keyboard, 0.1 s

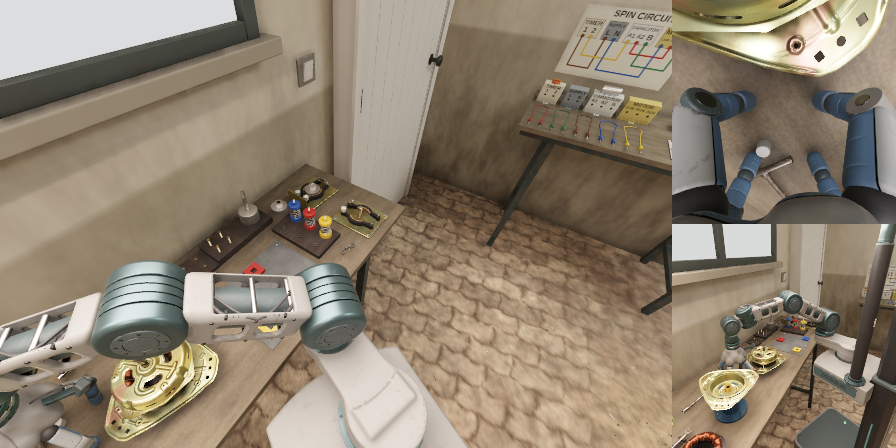R -508 665 87, 0 100 0, -33 0 -94, 92, tips 0 -55 158, 55 0 158, 0 56 157, -55 0 157. Base. Camera 1532, 0 73 69, 100 0 0

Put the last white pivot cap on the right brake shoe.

> d2 s1 x22 thumb 0 3 0 index -2 0 0 middle 0 -2 0 ring 2 0 0
